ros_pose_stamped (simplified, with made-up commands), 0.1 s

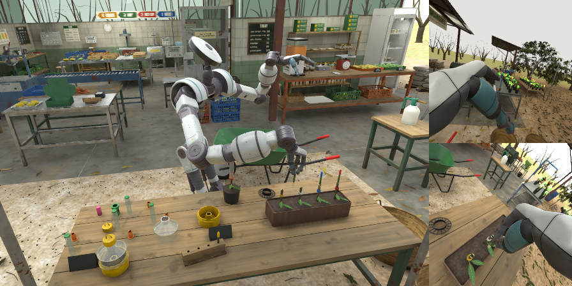R 775 -300 321, 1 -2 -100, 46 89 -1, 0, tips 21 48 153, 34 65 154, 9 69 154. L 591 450 713, 81 -20 -56, -49 -76 -44, 119, tips 21 13 152, 30 -130 154, 6 -130 154. Base. Camera 1054 -1535 1041, -48 77 -42, 85 52 -2
right_pose: {position: {x: 0.7750, y: -0.2998, z: 0.3211}, orientation: {x: 0.235, y: 0.972, z: -0.008, w: 0.005}}
right_gripper: {position: 0.0000}
right_thumb: {thumb_x: 0.0213, thumb_y: 0.0481, thumb_z: 0.1532}
right_index: {index_x: 0.0341, index_y: 0.0653, index_z: 0.1544}
right_middle: {middle_x: 0.0094, middle_y: 0.0688, middle_z: 0.1544}
left_pose: {position: {x: 0.5909, y: 0.4504, z: 0.7132}, orientation: {x: -0.813, y: 0.342, z: -0.466, w: 0.073}}
left_gripper: {position: 0.1190}
left_thumb: {thumb_x: 0.0214, thumb_y: 0.0135, thumb_z: 0.1519}
left_index: {index_x: 0.0300, index_y: -0.1296, index_z: 0.1536}
left_middle: {middle_x: 0.0058, middle_y: -0.1301, middle_z: 0.1545}
base: {forward: 0.0000, left: 0.0000, turn_left: 0.000}

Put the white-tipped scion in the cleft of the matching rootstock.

right_pose: {position: {x: 0.7975, y: -0.2634, z: 0.3163}, orientation: {x: 0.242, y: 0.970, z: -0.008, w: 0.007}}
right_thumb: {thumb_x: 0.0213, thumb_y: 0.0524, thumb_z: 0.1518}
right_index: {index_x: 0.0336, index_y: 0.0634, index_z: 0.1538}
right_middle: {middle_x: 0.0092, middle_y: 0.0662, middle_z: 0.1533}
left_pose: {position: {x: 0.5908, y: 0.4504, z: 0.7134}, orientation: {x: -0.812, y: 0.343, z: -0.466, w: 0.072}}
base: {forward: 0.0001, left: 0.0000, turn_left: 0.000}
